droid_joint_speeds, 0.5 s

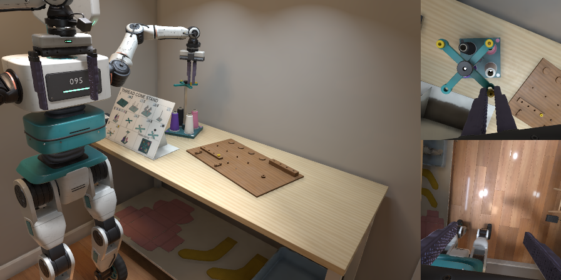R joints 150 28 -122 87 -40 97 -133, 410 -162 458, 0 0 -100, 0 -100 0, 128. L joints 50 137 -66 76 -62 92 -115, 52 720 327, 0 -1 -100, 87 50 0, 14. Torso joints 400. Base. Camera 1185 -557 701, -56 73 -39, 78 63 6

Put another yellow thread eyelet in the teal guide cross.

[0.00, 0.00, 0.00, 0.00, 0.00, 0.00, 0.00, 0.00, 0.03, 0.00, -0.05, 0.04, -0.01, -0.04, 0.01, 1.00, 0.000, 0.000, 0.000, 0.000]
